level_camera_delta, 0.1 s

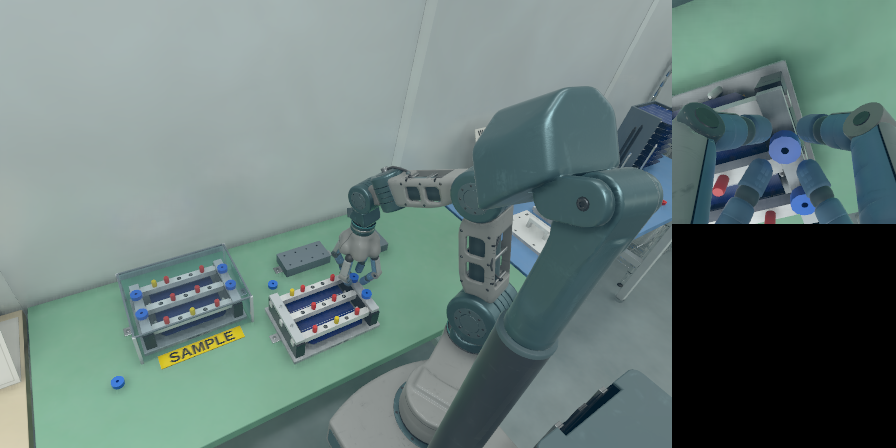R 129 826 783, 0 100 0, 85 0 -53, 36, tips 0 -27 157, 27 0 157, 0 29 158, -27 0 157. Base. Camera 921, 6 64 76, 100 -10 0

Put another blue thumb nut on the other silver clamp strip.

R499473500500498500501t500499500i501500500m500499500r500500500 B500500500
